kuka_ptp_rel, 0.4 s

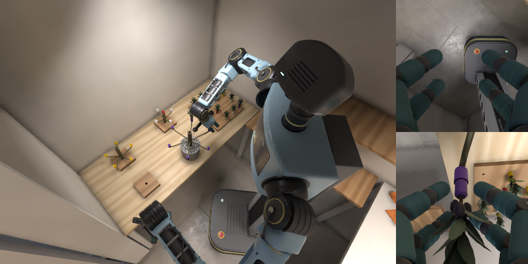R joints 42 66 -81 117 60 -93 99, 277 -326 213, -29 -31 -90, 73 -69 0, 23, tips 19 -20 130, 19 20 130, -19 16 130, -19 -15 130. L joints 31 49 -41 110 56 -99 132, 431 244 294, 0 0 -100, 0 -100 0, 39, tips 19 27 131, 19 -28 131, -19 -28 131, -19 28 131. Torso joints 872. Base. Camera 289 386 1201, 5 -55 -83, -99 -10 1

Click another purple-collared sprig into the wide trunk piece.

R: PTP_REL {A1 -0.99, A2 13.13, A3 0.77, A4 9.92, A5 1.20, A6 2.50, A7 -2.38}
R: GRIP(45.7)
R: SET_thumb({thumb_x 0.0, thumb_y -10.5, thumb_z 1.0})
R: SET_index({index_x 0.0, index_y 10.8, index_z 1.1})
R: SET_middle({middle_x 0.0, middle_y 12.8, middle_z 0.9})
R: SET_ring({ring_x 0.0, ring_y -12.9, ring_z 0.5})
L: PTP_REL {A1 -0.03, A2 0.03, A3 0.01, A4 0.09, A5 0.00, A6 -0.01, A7 0.06}
L: GRIP(39.1)
